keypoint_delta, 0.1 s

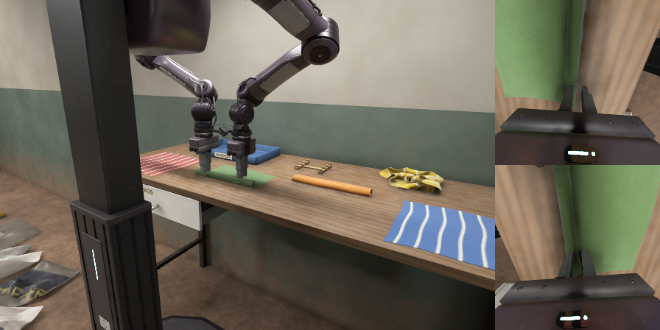R -18 316 967, 0 100 0, 55 0 83, 16. L -154 316 1027, 0 100 0, -55 0 -83, 15. Base. Camera 1202, 0 28 96, 100 0 0

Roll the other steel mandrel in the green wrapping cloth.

R501501499500500501500500501 L500502500497501495502501503 B500500500
